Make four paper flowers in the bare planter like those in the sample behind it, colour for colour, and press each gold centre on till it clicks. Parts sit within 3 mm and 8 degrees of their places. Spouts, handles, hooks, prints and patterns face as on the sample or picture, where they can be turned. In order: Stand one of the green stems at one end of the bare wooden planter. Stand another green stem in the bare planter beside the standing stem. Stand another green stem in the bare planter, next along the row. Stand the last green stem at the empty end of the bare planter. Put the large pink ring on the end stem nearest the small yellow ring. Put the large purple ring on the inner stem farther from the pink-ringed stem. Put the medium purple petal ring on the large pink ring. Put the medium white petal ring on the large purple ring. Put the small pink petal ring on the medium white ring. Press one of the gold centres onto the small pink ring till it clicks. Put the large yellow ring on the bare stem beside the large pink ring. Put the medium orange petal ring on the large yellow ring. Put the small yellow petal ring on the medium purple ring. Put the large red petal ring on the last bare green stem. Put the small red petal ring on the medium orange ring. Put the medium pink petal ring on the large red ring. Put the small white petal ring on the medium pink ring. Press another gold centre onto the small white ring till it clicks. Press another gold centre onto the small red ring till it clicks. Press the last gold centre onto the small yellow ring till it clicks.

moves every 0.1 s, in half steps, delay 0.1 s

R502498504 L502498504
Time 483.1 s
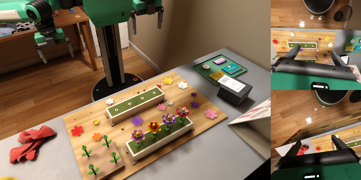C545 R409614417500600500593500536110e324571454 L513592433500600500593500536110e578552498

B503498501
B510493504
B521486508
B531479512
B539473514
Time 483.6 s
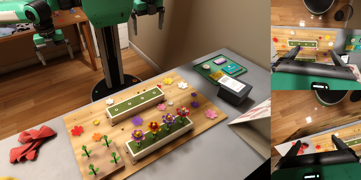C545 R410613410500600499593500537110e325571447 L513591428500600499592500538110e577552495

B545469517
B549467519
B551466519
B552466519
B550467519
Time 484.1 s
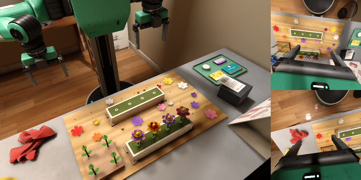C545 R414614376500600500590500544110e326571410 L515592401500600500590500544110e575552473

B545470517
B538475514
B530480511
B520486508
B510493505
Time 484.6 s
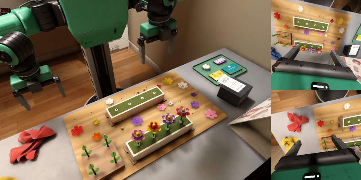C545 R419614348500600500587500549110e330571376 L519592380500600500587500549110e575552455

hold
hold
hold
hold
R503502497 L504502498
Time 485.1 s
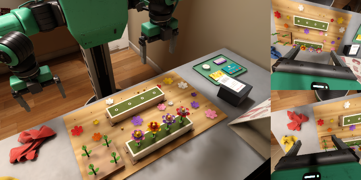C545 R420613348500600500587500549110e331571372 L520592379500600500587500550110e575552453

R517502488 L520502506
R534506478500500500460 L540502517
R554514463500500500460 L568508524
R568524450498500501460 L585516528
R571534444498500501460 L592520529e539518553
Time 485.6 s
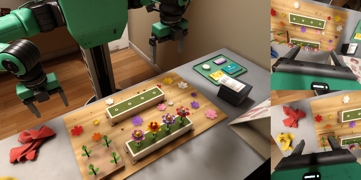C545 R429617340500600500587499549072e338572367 L531594382500600500587500550110e579554458

R570542445500500500465 L592522529e535514554
R561554451 L589524528
R552564459 L589528528
R535568471e543522483 L589532528
R521564484e530518489 L587538527
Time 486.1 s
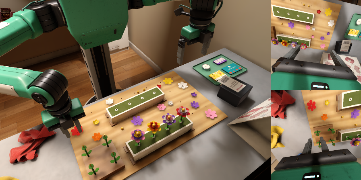C545 R446632326500600501587500549029e356576357 L556601390500600500587500550110e589559474

R508548494 L582544527
R502532499 L579550526
R498516501 L572558523
R499508503 L562566521e511526524
L546566515
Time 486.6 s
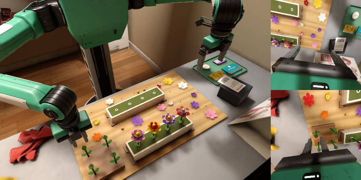C545 R448642325500600500587500549029e360580356 L578616396500600500587500550110e595568487

L528560509
L512546508
L503528503
L499514503
L498506501
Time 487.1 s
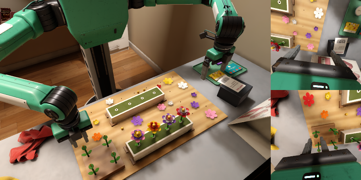C545 R448642325500600500587500549029e360579356 L584629398500600500587500550110e597573490

R498498501 L498502501
hold
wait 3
R499498503
R498496505 L497496503
L498494505
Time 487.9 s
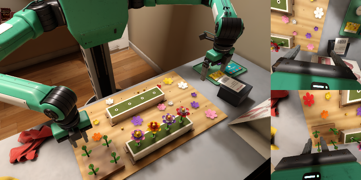C545 R448642325500600500587500549029e360579356 L584630398500600500587500550110e597574490

hold
hold
hold
R500512500
R502526499
R502536499500498500500
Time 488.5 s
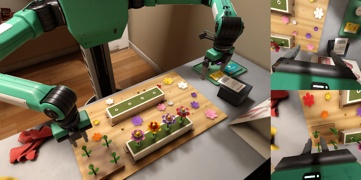C545 R448643325500600500587500549029e360580356 L584629398500600500587500550110e597574491

R500536500
R500526500
R499516503
R499510503
R498506501
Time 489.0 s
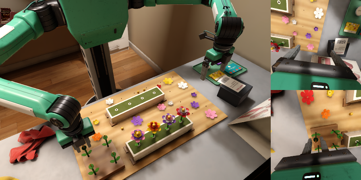C545 R448652324500600500587500550029e361583356 L584629398500600500587500550110e597574491

hold
hold
R499498503500500500497
hold
R499498503500500500497
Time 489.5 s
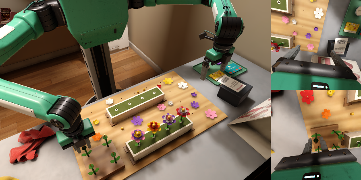C545 R448653324500600500587500550026e361584356 L584629398500600500587500550110e597574491

hold
R499498503500500500497
hold
R500498500500500500497
hold
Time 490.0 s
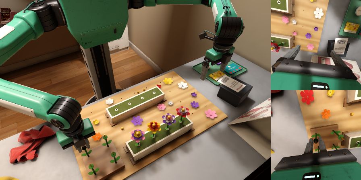C545 R448653325500600500587500550020e361584356 L584629398500600500587500550110e597574491

R499498503500500500497
hold
hold
hold
R498478501
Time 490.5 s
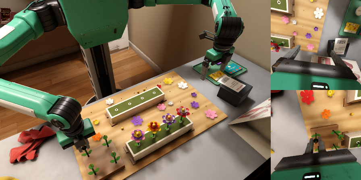C545 R448653325500600501587500550017e361584356 L584629398500600500587500550110e597574491

R500456504
R507436516
R515426535
R528434562
R537452582
